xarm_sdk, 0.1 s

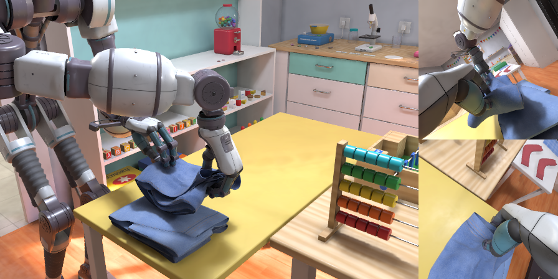R 797 -36 136, -55 2 -84, 84 -4 -55, 9, tips 24 45 152, 30 74 154, 6 74 153. L 635 -31 138, 58 -2 -82, -82 4 -58, 4, tips 21 -50 151, 29 -75 154, 6 -74 154. Base. Camera 1370 -748 635, -58 72 -39, 79 62 -2
right.set_servo_cartesian([796.8, -35.5, 135.8, -146.9, 0.4, 87.6])
right.set_gripper_position(61)
right.move_thumb(23.6, 45.2, 152.0)
right.move_index(29.7, 74.1, 154.2)
right.move_middle(6.0, 74.1, 153.4)
left.set_servo_cartesian([635.1, -31.1, 138.0, -144.7, 0.3, -92.8])
left.set_gripper_position(30)
left.move_thumb(20.9, -49.8, 151.1)
left.move_index(28.9, -74.6, 154.2)
left.move_middle(5.6, -74.4, 154.2)
base.move(0.0, 0.0, 0.0)

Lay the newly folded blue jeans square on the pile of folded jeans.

right.set_servo_cartesian([796.7, -35.6, 136.4, -146.8, 0.4, 87.7])
right.set_gripper_position(0)
right.move_thumb(24.3, 71.4, 141.2)
right.move_index(29.2, 55.2, 146.9)
right.move_middle(5.9, 67.1, 149.9)
left.set_servo_cartesian([634.8, -31.1, 138.5, -144.7, 0.2, -92.8])
left.set_gripper_position(0)
left.move_thumb(25.0, -72.9, 141.1)
left.move_index(29.2, -56.2, 147.5)
left.move_middle(6.8, -65.2, 150.5)
base.move(-0.8, -21.3, 0.0)
